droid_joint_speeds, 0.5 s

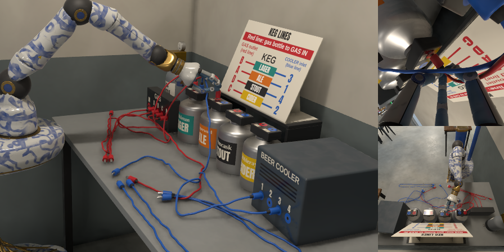R joints 30 35 26 95 -123 26 102, 746 -192 1015, 82 -39 -43, 50 10 86, 3, tips 0 -3 147, 14 9 148, -5 7 147. Torso joints 466. Base. Camera -202 -1684 1478, 46 82 -33, 88 -47 6

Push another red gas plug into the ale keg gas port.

[0.01, 0.04, 0.02, 0.01, -0.08, 0.03, 0.06, 1.00, 0.000, 0.000, 0.000, 0.000, 0.000, 0.000, 0.000, 0.000, 0.000, 0.000, 0.000, 0.000, 0.000]
